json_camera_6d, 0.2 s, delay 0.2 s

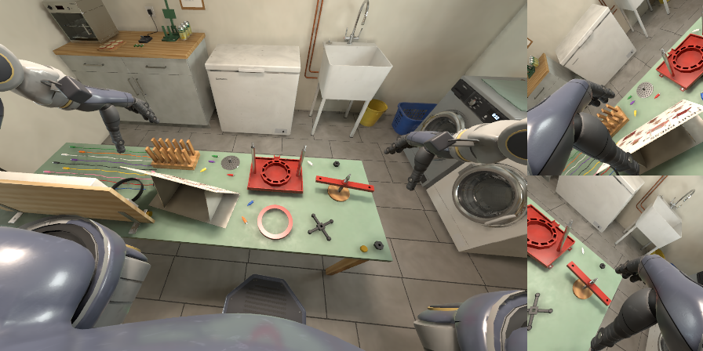R 356 -23 459, 1 59 81, -2 -81 59, 96, tips 15 -12 123, 21 106 124, 4 106 125, -13 107 122, -28 104 102. L -320 -109 449, 0 59 81, -32 77 -56, 96, tips 15 12 123, 21 -106 124, 4 -106 125, -13 -107 122, -28 -104 102. Base. Camera 1565, 0 -59 -81
{"right": {"position": [0.356, -0.023, 0.459], "rotation": [-1.000, 0.017, -0.005, -0.017, -0.810, 0.586], "gripper": 0.096, "thumb": [0.015, -0.012, 0.123], "index": [0.021, 0.106, 0.124], "middle": [0.004, 0.106, 0.125], "ring": [-0.013, 0.107, 0.122], "little": [-0.028, 0.104, 0.102]}, "left": {"position": [-0.320, -0.109, 0.449], "rotation": [0.946, 0.262, -0.192, -0.325, 0.765, -0.556], "gripper": 0.096, "thumb": [0.015, 0.012, 0.123], "index": [0.021, -0.106, 0.124], "middle": [0.004, -0.106, 0.125], "ring": [-0.013, -0.107, 0.122], "little": [-0.028, -0.104, 0.102]}, "base": [0.000, 0.000, 0.000]}

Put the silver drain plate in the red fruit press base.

{"right": {"position": [0.354, -0.023, 0.459], "rotation": [-1.000, 0.017, -0.006, -0.017, -0.809, 0.588], "gripper": 0.096, "thumb": [0.015, -0.012, 0.123], "index": [0.021, 0.106, 0.124], "middle": [0.004, 0.106, 0.125], "ring": [-0.013, 0.107, 0.122], "little": [-0.028, 0.104, 0.102]}, "left": {"position": [-0.322, -0.109, 0.450], "rotation": [0.946, 0.260, -0.195, -0.325, 0.765, -0.556], "gripper": 0.096, "thumb": [0.015, 0.012, 0.123], "index": [0.021, -0.106, 0.124], "middle": [0.004, -0.106, 0.125], "ring": [-0.013, -0.107, 0.122], "little": [-0.028, -0.104, 0.102]}, "base": [0.041, 0.097, 0.133]}
